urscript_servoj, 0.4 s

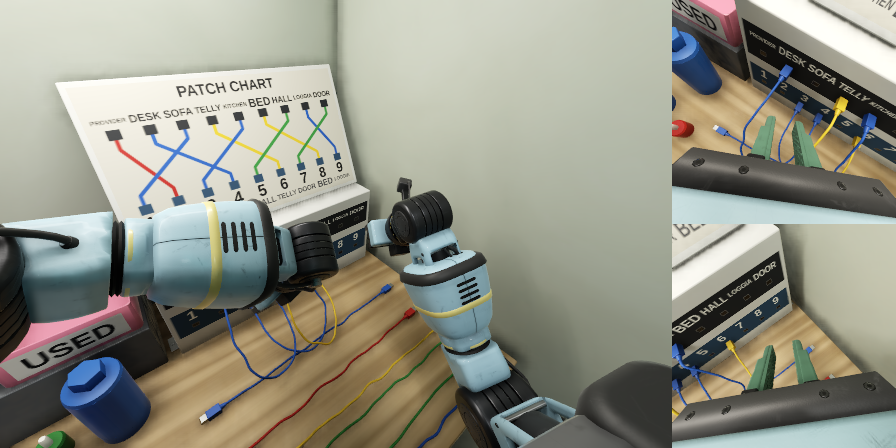R joints 48 13 -2 111 6 -100 13, 581 -321 209, 67 -11 -74, -17 -98 -1, 25. L joints 119 -10 -116 76 -106 89 -57, 544 -27 198, 54 40 -74, 59 -81 -1, 25. Torso joints 481. Base. Head -22 34. Camera 142 -33 602, 77 -31 -56, -37 -93 0
servoj([0.8297, 0.2279, -0.0346, 1.9318, 0.1070, -1.7411, 0.2297]) # right
rq_move(197) # right
servoj([2.0779, -0.1773, -2.0168, 1.3288, -1.8544, 1.5483, -0.9875]) # left
rq_move(197) # left
set_torso([0.481])
set_base([0.000, 0.000, 0.0000])
set_head([-0.3803, 0.5916])

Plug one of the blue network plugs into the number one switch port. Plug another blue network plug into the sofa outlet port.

servoj([0.7978, 0.1985, -0.0564, 1.9341, -0.0635, -1.7491, 0.3734]) # right
servoj([2.0912, -0.1354, -2.0170, 1.4690, -1.7166, 1.7119, -0.6590]) # left
